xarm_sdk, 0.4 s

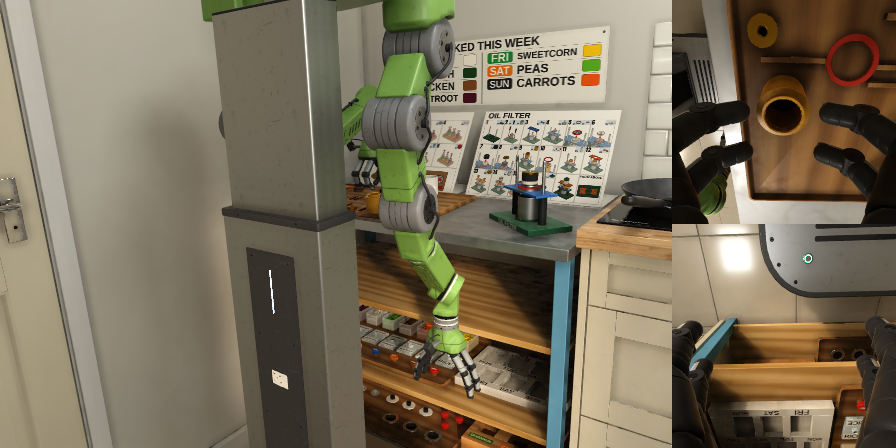R 211 -181 514, 0 0 -100, 0 100 0, 126, tips 18 -74 147, 18 74 147, -18 74 147, -18 -74 147. L 415 170 938, 0 0 -100, 100 0 0, 50, tips 18 33 132, 18 -33 132, -18 -33 132, -18 33 132. Base. Camera -861 -775 1247, 73 63 -25, 64 -76 -6
right.set_servo_cartesian([210.9, -180.6, 513.9, -180.0, -0.1, -180.0])
right.set_gripper_position(850)
right.move_thumb(18.4, -73.9, 146.7)
right.move_index(18.4, 73.7, 146.7)
right.move_middle(-18.4, 73.7, 146.7)
right.move_ring(-18.4, -73.7, 146.7)
left.set_servo_cartesian([414.6, 170.3, 938.3, -180.0, 0.1, 90.2])
left.set_gripper_position(335)
left.move_thumb(18.4, 32.8, 131.7)
left.move_index(18.4, -32.8, 131.7)
left.move_middle(-18.4, -32.8, 131.6)
left.move_ring(-18.4, 32.7, 131.6)
base.move(0.0, 0.0, 0.0)

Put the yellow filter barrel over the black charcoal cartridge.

right.set_servo_cartesian([211.0, -180.6, 513.8, -180.0, 0.0, -180.0])
right.move_index(18.4, 73.6, 146.7)
left.set_servo_cartesian([414.0, 169.9, 911.7, -180.0, 0.1, 90.2])
left.set_gripper_position(337)
left.move_thumb(18.4, 33.0, 131.7)
left.move_index(18.4, -33.1, 131.8)
left.move_middle(-18.4, -32.5, 131.5)
left.move_ring(-18.4, 32.6, 131.5)
base.move(0.1, 0.0, 0.0)
